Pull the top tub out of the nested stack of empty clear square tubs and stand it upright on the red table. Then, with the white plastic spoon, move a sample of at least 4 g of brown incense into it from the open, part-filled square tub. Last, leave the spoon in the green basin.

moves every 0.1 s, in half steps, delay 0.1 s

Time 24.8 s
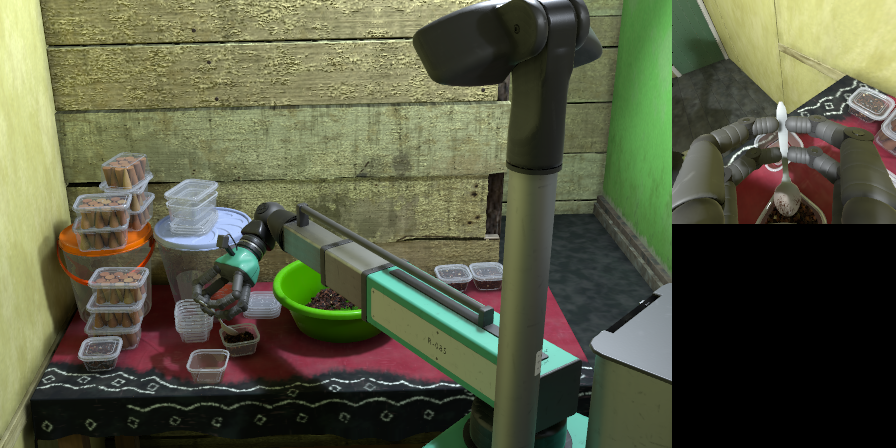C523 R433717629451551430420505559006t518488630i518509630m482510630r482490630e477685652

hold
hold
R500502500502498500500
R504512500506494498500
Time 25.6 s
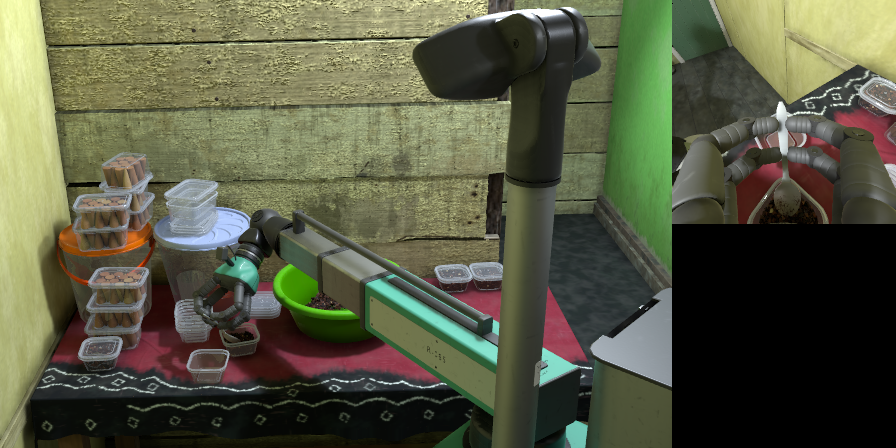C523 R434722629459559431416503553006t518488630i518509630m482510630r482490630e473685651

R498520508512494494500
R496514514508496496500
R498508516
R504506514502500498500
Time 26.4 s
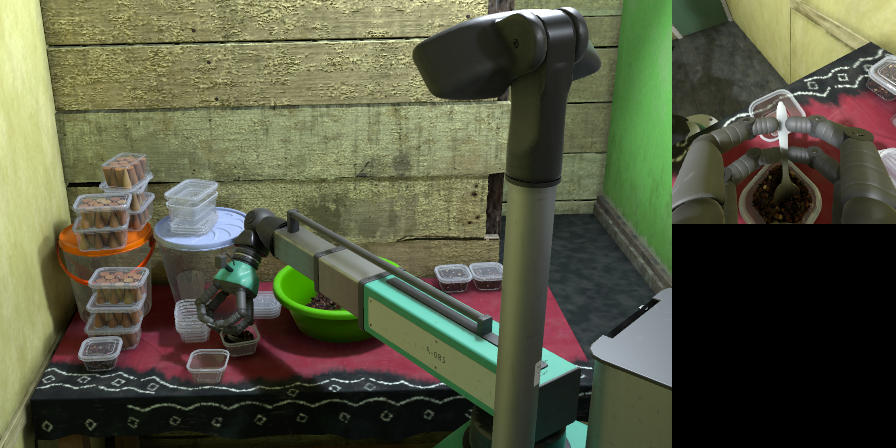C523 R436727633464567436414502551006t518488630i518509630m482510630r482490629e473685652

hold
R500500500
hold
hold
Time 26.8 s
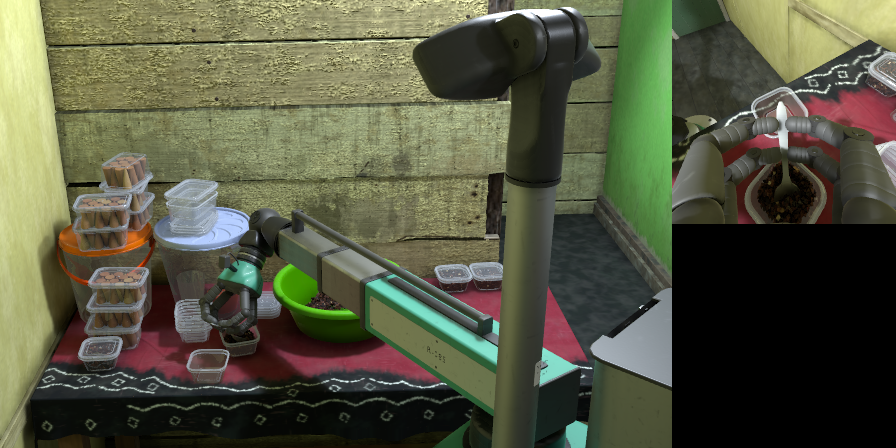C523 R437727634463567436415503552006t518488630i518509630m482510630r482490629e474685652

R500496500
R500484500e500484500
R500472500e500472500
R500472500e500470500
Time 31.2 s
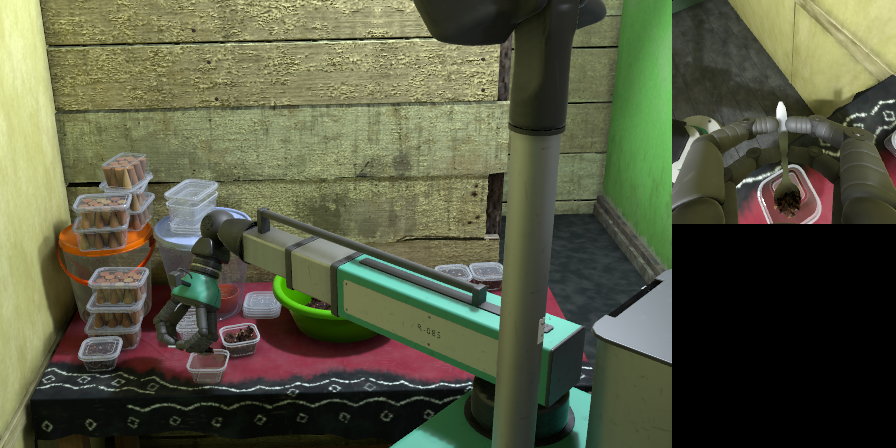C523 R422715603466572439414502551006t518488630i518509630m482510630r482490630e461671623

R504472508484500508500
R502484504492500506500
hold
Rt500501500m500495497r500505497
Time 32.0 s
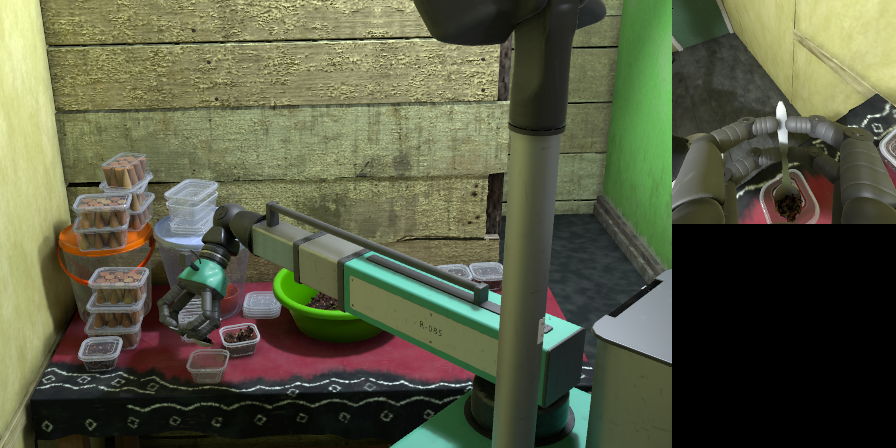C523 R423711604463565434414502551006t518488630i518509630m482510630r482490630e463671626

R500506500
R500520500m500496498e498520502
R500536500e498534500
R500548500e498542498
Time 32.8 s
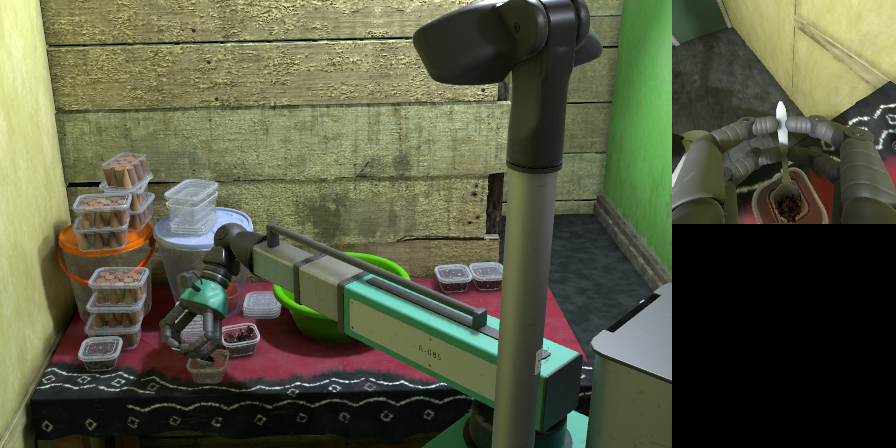C523 R423725604463566434414502551006t518488630i518509630m482510630r482490630e463685626

hold
hold
hold
hold
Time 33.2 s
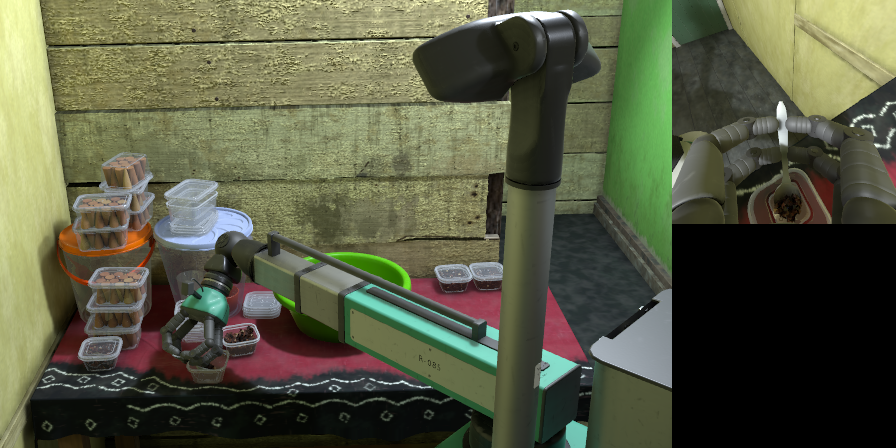C523 R423726604463565434414502551006t518488630i518509630m482510630r482490630e463686627

R502486504494502504500
R504472510486504508500
R506458516478506512500
R506446520472506516500
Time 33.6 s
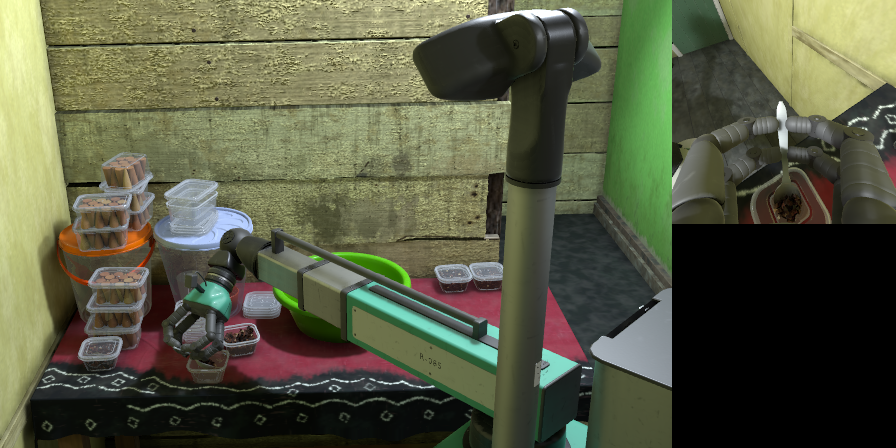C523 R423719606456554428415503553006t518488630i518509630m482510630r482490630e466686631

R506438520470508518500
R508436520468508518500
R510432520468508520500r500504498
R510430522470508520500
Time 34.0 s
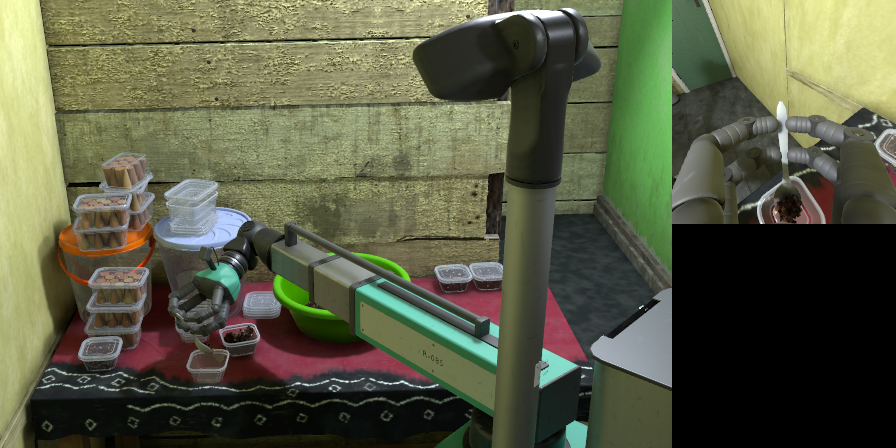C523 R425706610447533422418504557006t518488630i518509630m482510630r482490630e473686639

R514428522470506520500
R516426524470506522500
R516428524470508522500
R516430522472508522500
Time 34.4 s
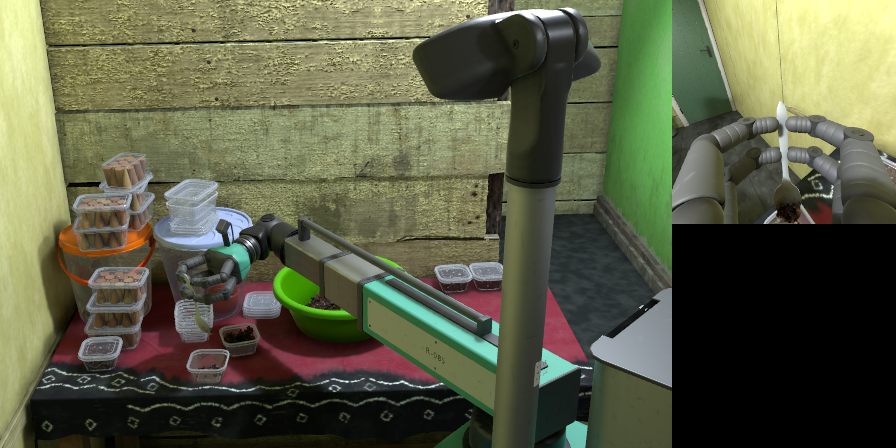C523 R428688616439503421421504561006t518488630i518509630m482510630r482490630e479686644

R512440518476506518500
R510456516482504514500
R508488516494502504500
R508522520508502494500
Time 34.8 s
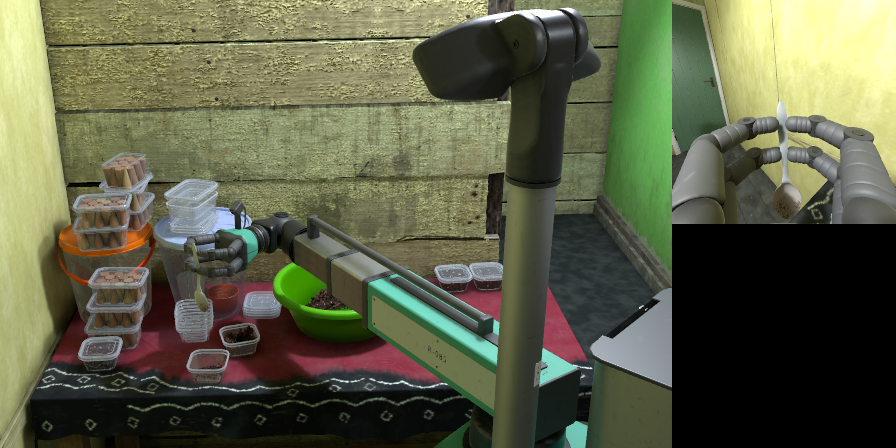C523 R431682620437493423422504563006t518488630i518509630m482510630r482490630e482686646

R508548528518502486500
R510562534522502480500
R510570538524502478500
R510570536526502478500
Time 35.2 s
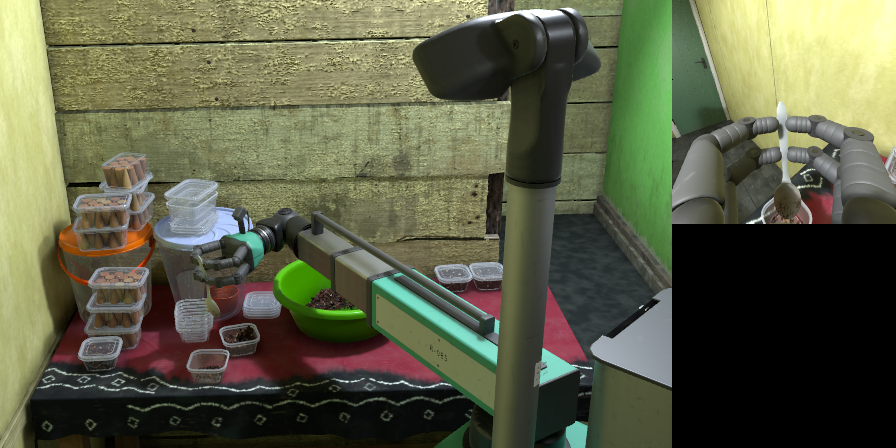C523 R432693626436512424424505565006t518488630i518509630m482510630r482490630e484686652

R508564530526500480500
R506554520522498482500
R502546508520496484500m500496499
R498540496518492488500
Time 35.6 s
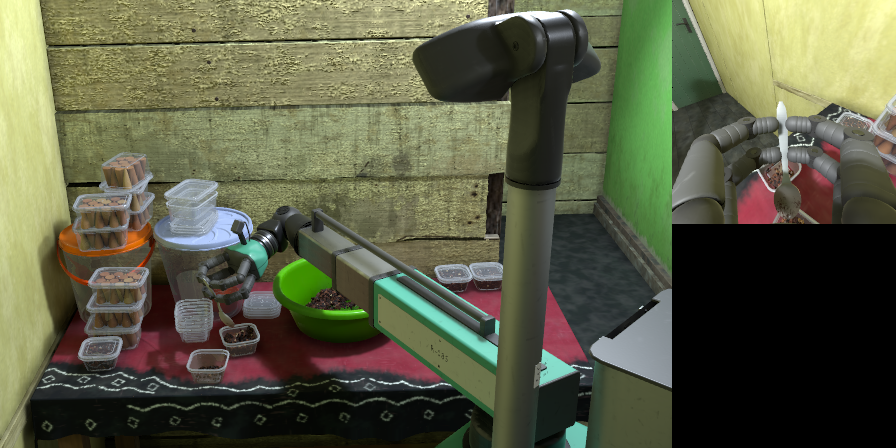C523 R434706631440533427424504564006t518488630i518510630m482510630r482490630e483686655

R496538492516492488500
R496538492514492488500m500496498
R498534492514492490500
R498528492512492490500
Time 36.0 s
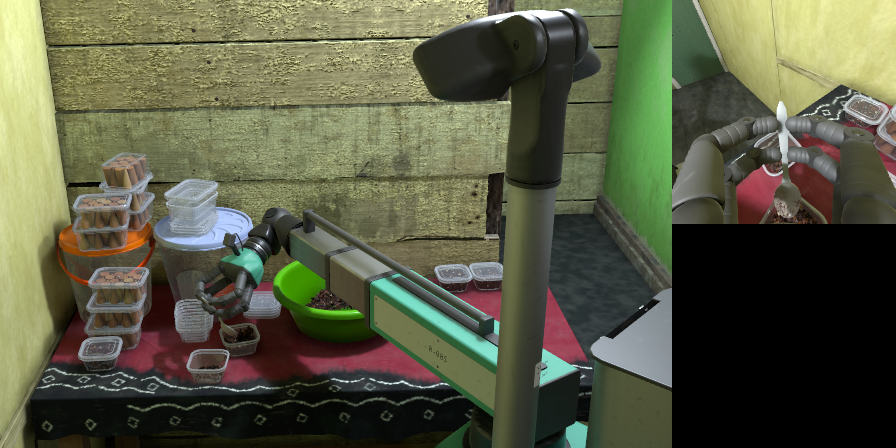C523 R433715629449547428420503559006t518488630i518510630m482510630r482490630e479686653

R498516494508496494500
hold
hold
hold
R500518500512508496500
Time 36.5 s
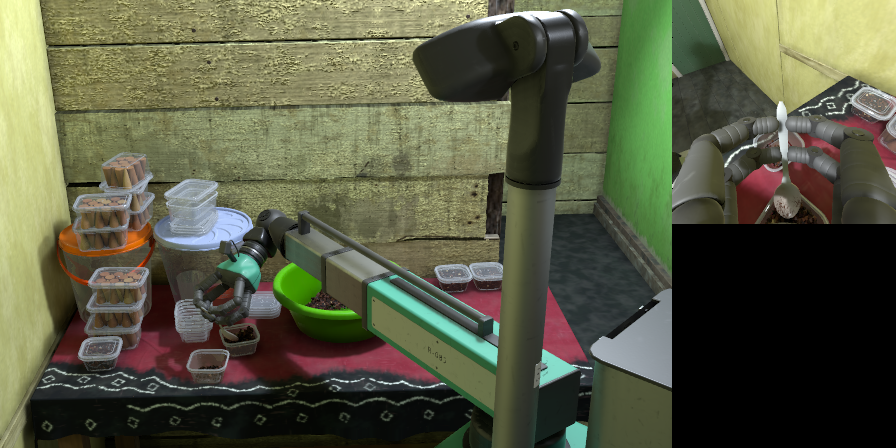C523 R433716629450550429419503559006t518488630i518510630m482510630r482490630e477686652

R498536498522516494500
R498536500522520492500
R498534508516520490500
R502526508512514490500
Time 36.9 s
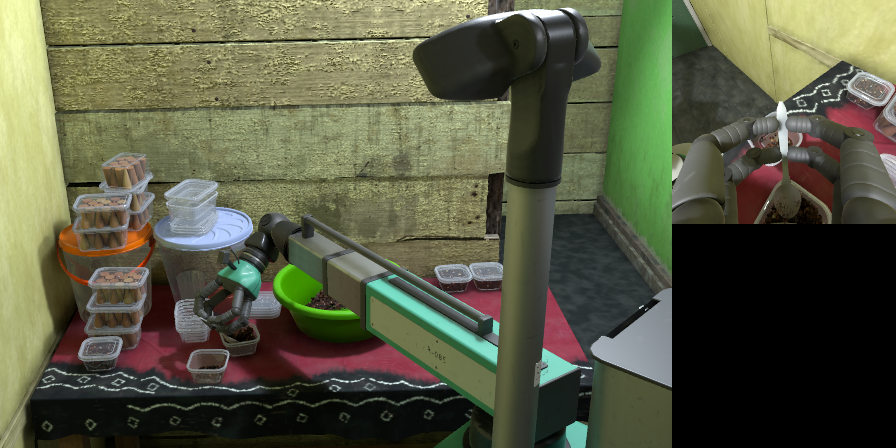C523 R433723629446561442426499568006t518488630i518510630m482510630r482490630e480686644

R506520506510508492500
R512514506508502494500
R514508506504496496500
R514504506502486498500
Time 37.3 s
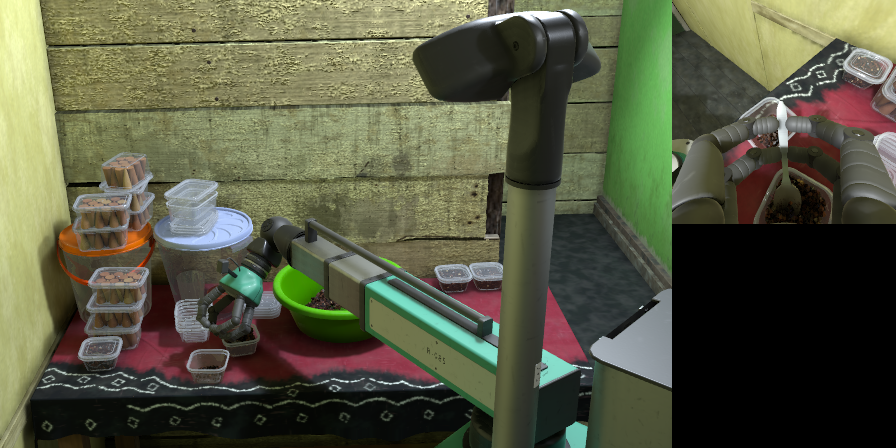C523 R434727631447567449429498571006t518488630i518510630m482510630r482490630e481686642

R512502504502476500500
R508502506502474500500
R506502508500474498500
R504500506500484498500i500497498
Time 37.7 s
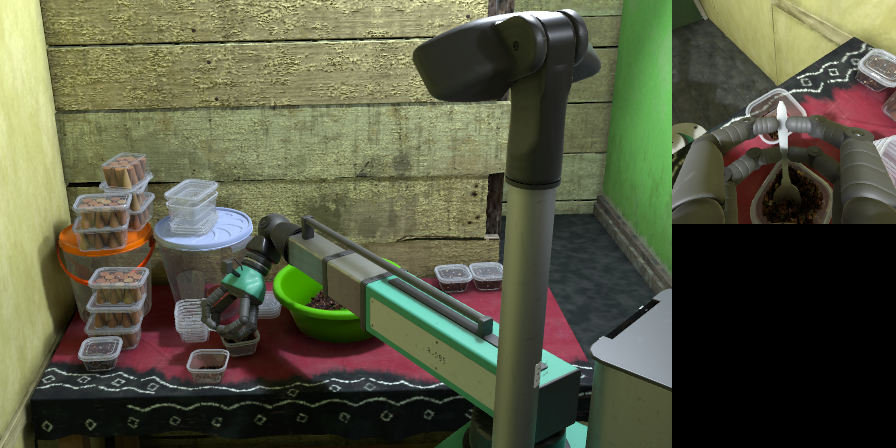C523 R437728632456568442419498558005t518488630i518510630m482510630r482490630e477686648

hold
hold
R500500500500500500500t500502498
hold
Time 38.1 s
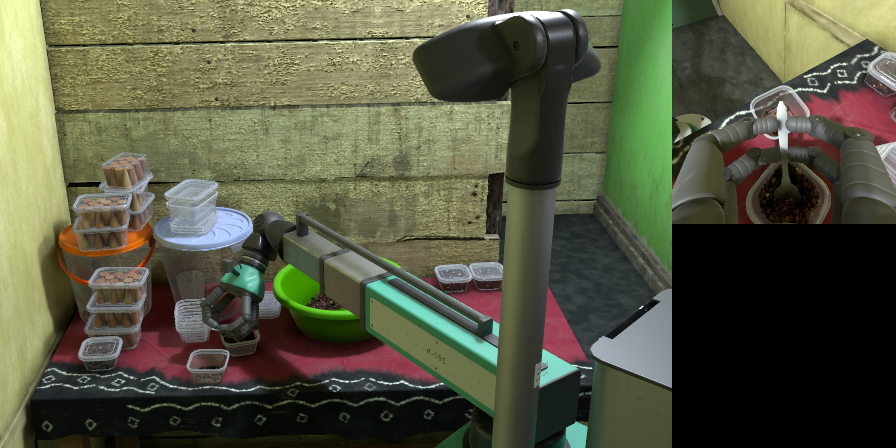C523 R438728632459568439416498554005t518488630i518510630m482510630r482490630e476686649

R500496500
R500484500e500484500
R500472500e500474500
R500472500e500474500
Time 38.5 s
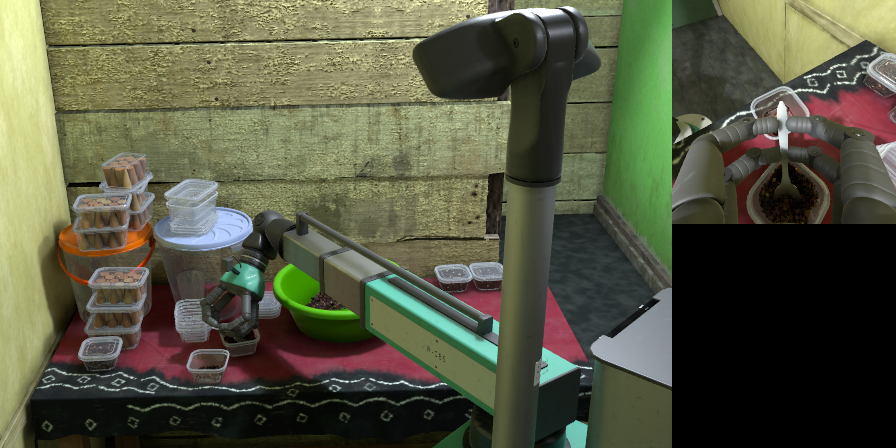C523 R438726632460568439416498554006t518488629i518510630m482510630r482490630e476683649

Rt500501499
hold
hold
hold
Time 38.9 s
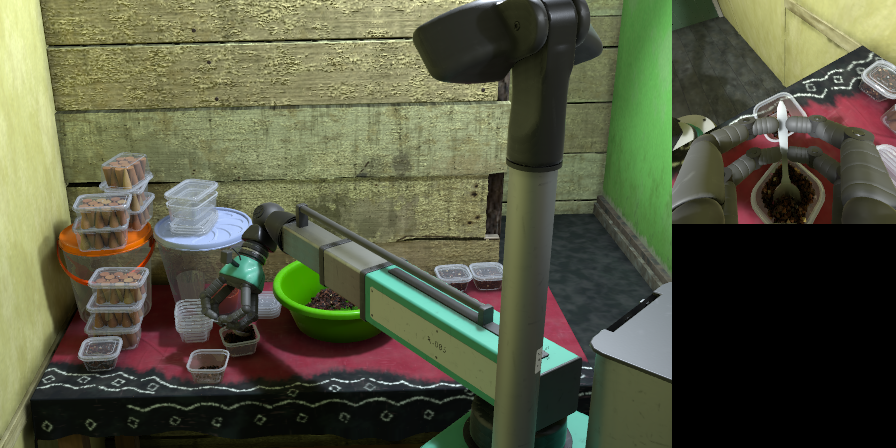C523 R438723632459568439416498554006t518488629i518510630m482510630r482490630e476681649

Rm500495497
R498504498504500498500
R496514494510500496500
R494526490516500492500
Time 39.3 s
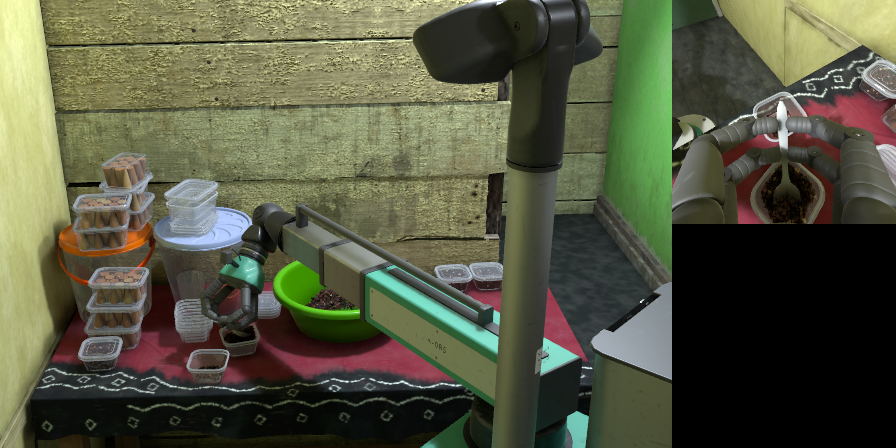C523 R437725632461571442416498554006t518488629i518510630m482510630r482490630e476681647

R494534490520500488500m500496498
R496532492520500488500
R496522494518500492500
R496514496512500494500
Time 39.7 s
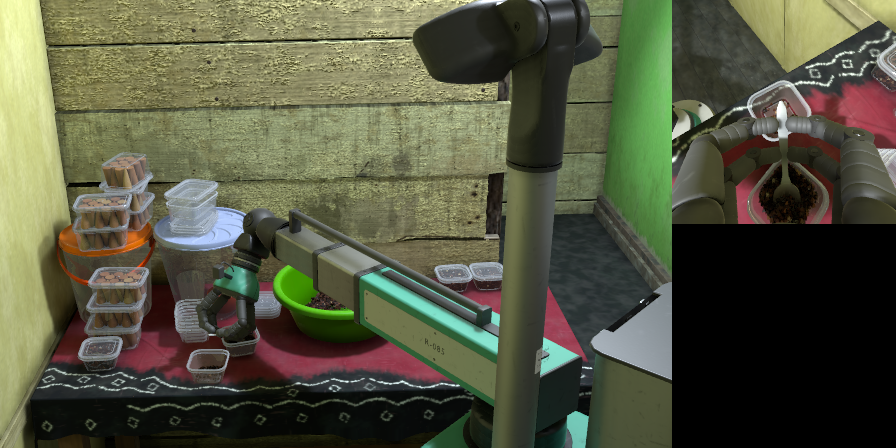C523 R436731630466581453416497554006t518488629i518510630m482510630r482490630e472681640

R500506498
Rt500502500
R500500500
hold
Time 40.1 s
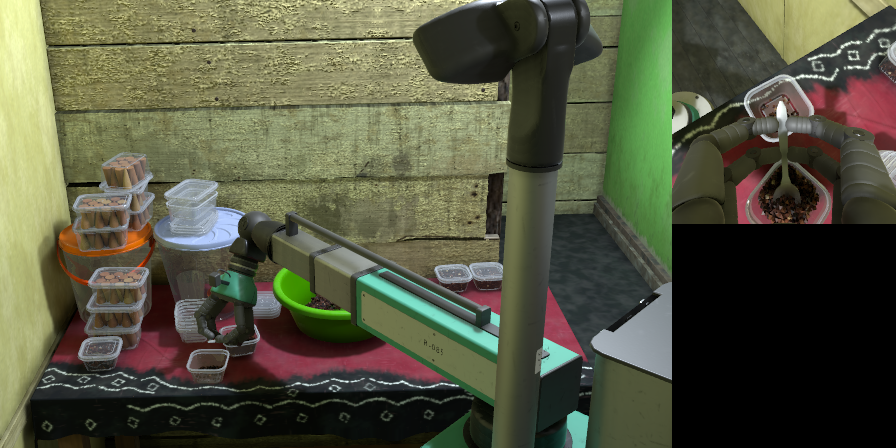C523 R436732630468583454416497554006t518488630i518510630m482510630r482490630e471681639

hold
R500492500e500492500
R500476500e500476500
R500462500e500462500
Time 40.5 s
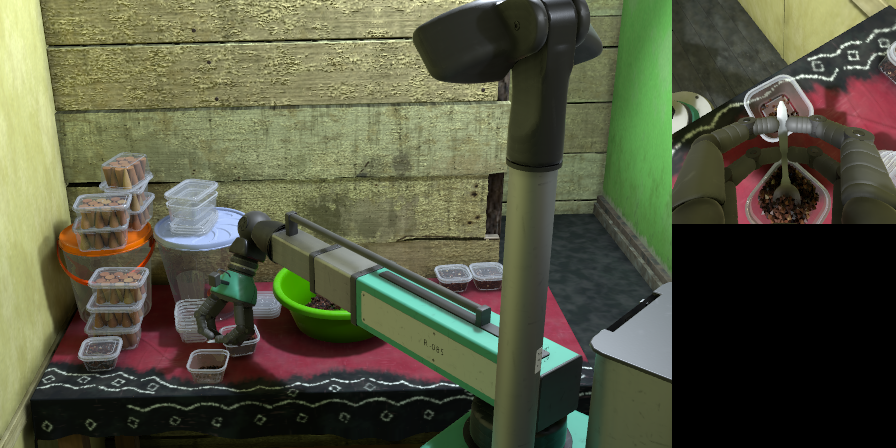C523 R436731630468583454416497554005t518488630i518510630m482510630r482490630e471679639

R500458500e500458500
R500464500e500464500
R500480500e500480500
hold
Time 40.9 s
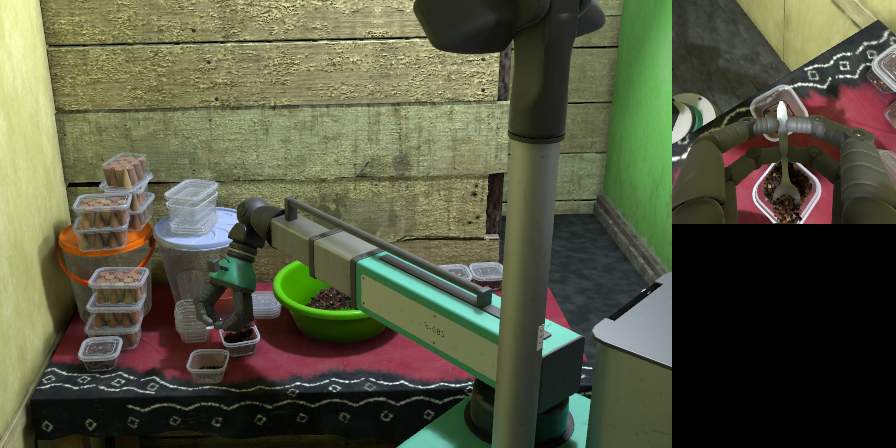C523 R436723630468583454416497554005t518488630i518510630m482510630r482490630e471672639

hold
hold
hold
hold
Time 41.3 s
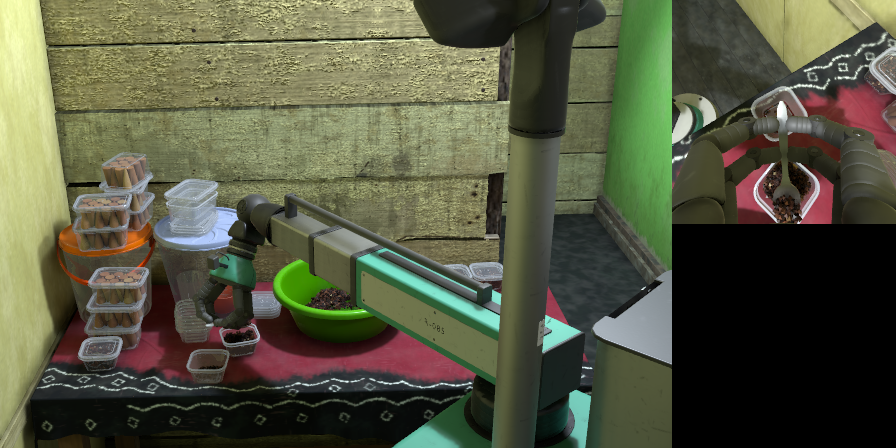C523 R436723630468583454416497554005t518488630i518510630m482510630r482490630e471672639

R492502482504500500500
R482506464506500498500
R472506446506500496500
R466506436506500496500
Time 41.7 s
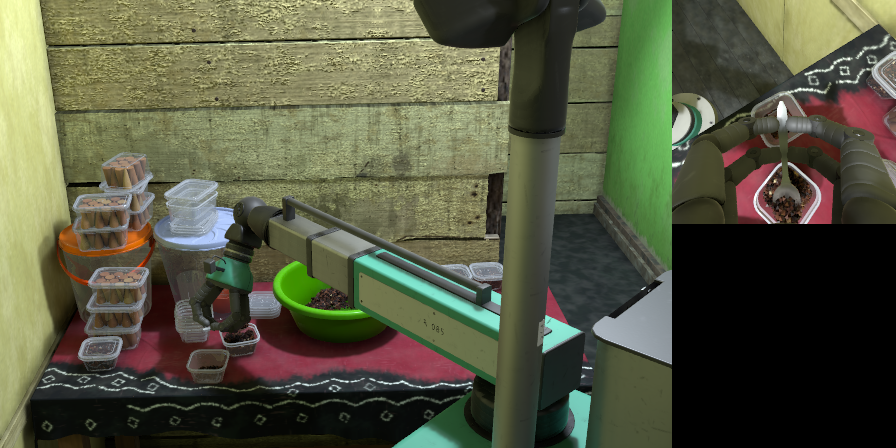C523 R433724625469584457416496554005t518488630i518510630m482510630r482490630e468672631

R464502428
R464500428500500502500
R462498428498500502500
R464494432494500502500
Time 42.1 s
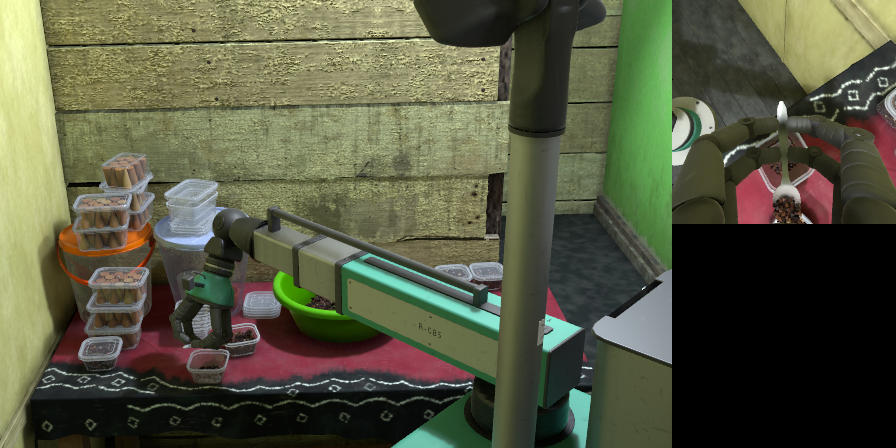C523 R424724607469585458416496553005t518488630i518510630m482510630r482490630e461672616

R480480462484500508500
R496464492474500516500
R506454510470500518500
R506454512470500516500
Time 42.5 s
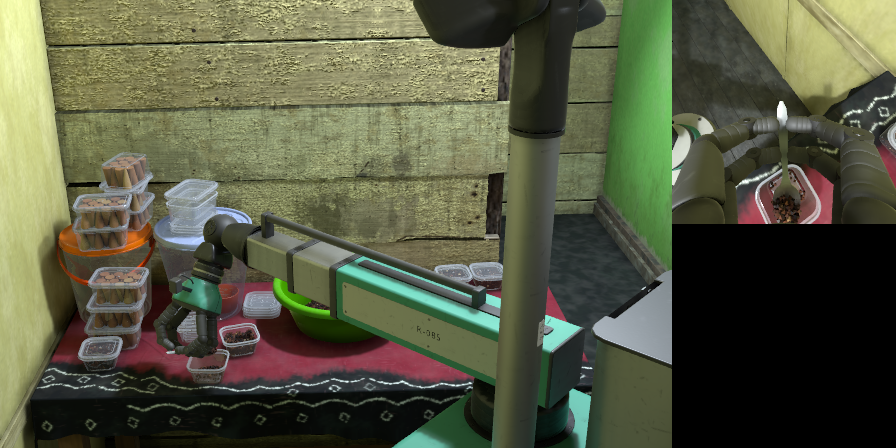C523 R422719602463576447416497554005t518488630i518510630m482510630r482490630e463672619

R506460510476500512500
R504470506484500510500
R502484502492498506500
R500494502
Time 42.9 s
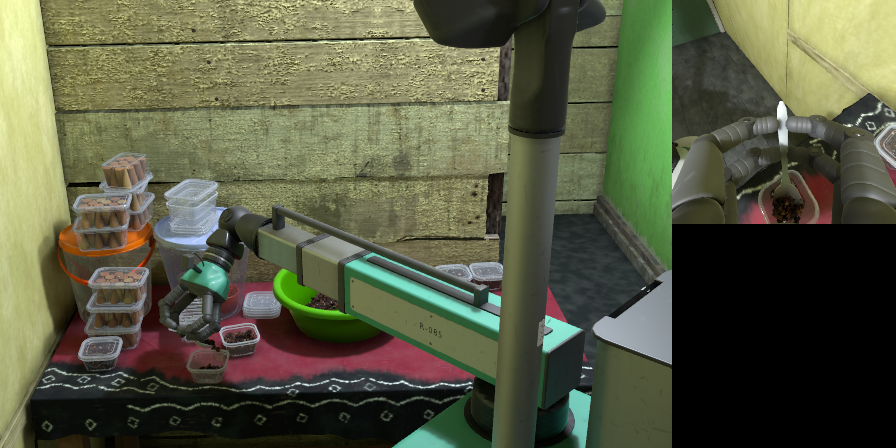C523 R423711604457563436416497554005t518488630i518510630m482510630r482490630e466672625

hold
hold
hold
Rt500502499
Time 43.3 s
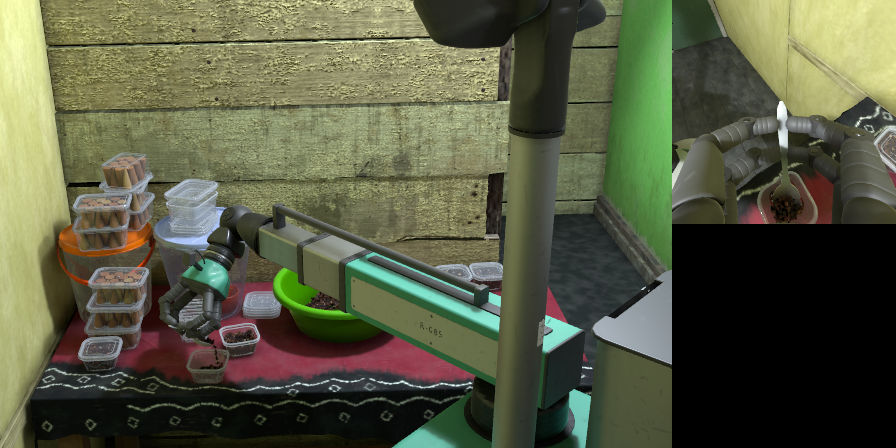C523 R422711604457563435416497554005t518488630i518510630m482510630r482490630e466672625

hold
R500506500
R500518500e500518500
R500536500e500532498
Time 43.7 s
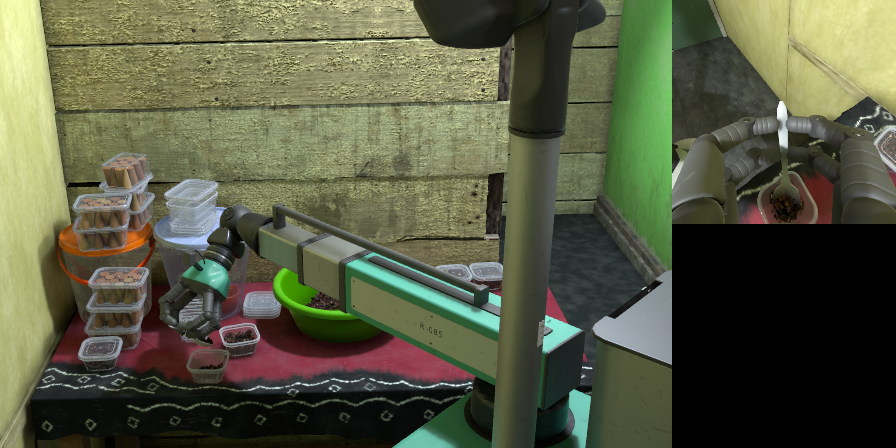C523 R423711604457563436416497554005t518488630i518510630m482510630r482490630e466673625

R500548500e500542498
R500554500e500546496
R500550500e500544498
R500540500e502544502
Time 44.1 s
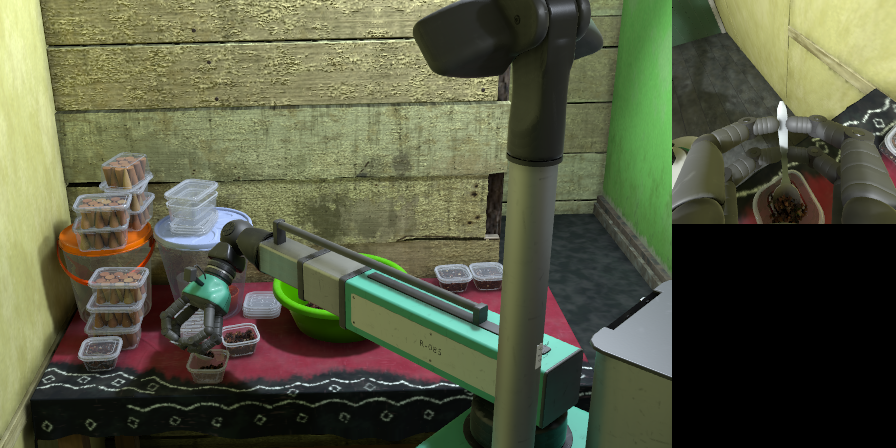C523 R422723604457564436416497554005t518488630i518510630m482510630r482490630e466683625

R500522500e502526502
hold
hold
hold
